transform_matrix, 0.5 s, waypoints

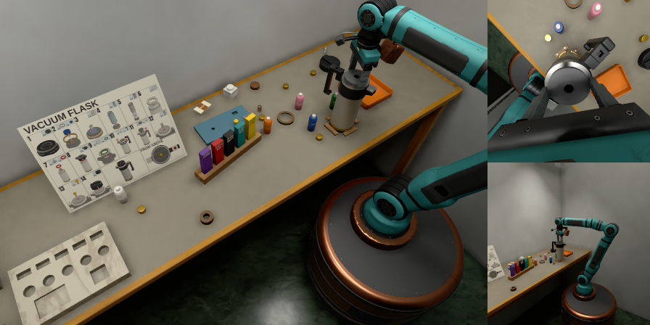R 365 74 236, 0 0 -100, 96 -29 0, 75. Camera -294 839 1017, 53 -28 -80, -46 -89 1
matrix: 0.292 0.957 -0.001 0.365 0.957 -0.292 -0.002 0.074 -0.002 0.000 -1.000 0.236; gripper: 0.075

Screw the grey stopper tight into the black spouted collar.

matrix: 0.698 0.716 -0.003 0.364 0.716 -0.698 -0.001 0.074 -0.003 -0.001 -1.000 0.236; gripper: 0.065
